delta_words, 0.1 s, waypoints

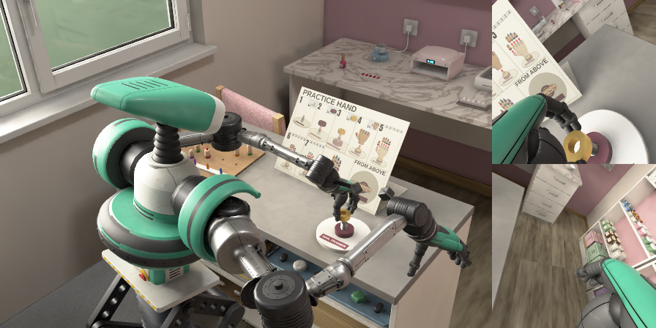R 386 867 937, 1 100 0, 93 -1 36, 96, tips 15 -12 123, 21 106 124, 4 106 125, -13 107 122, -28 104 102. L 238 952 1254, 2 100 1, -68 2 -74, 35, tips 9 -19 124, 22 -68 124, 8 -68 127, -10 -43 56, -22 -42 51. Base. Camera 1037, -3 52 85, 100 5 0

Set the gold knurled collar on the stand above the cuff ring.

R away 1 L right 3 down 2 near 2 tipaway 1 tipright 3 close 15t504472493i500500500m497523489r500500500l501501501 B500500500
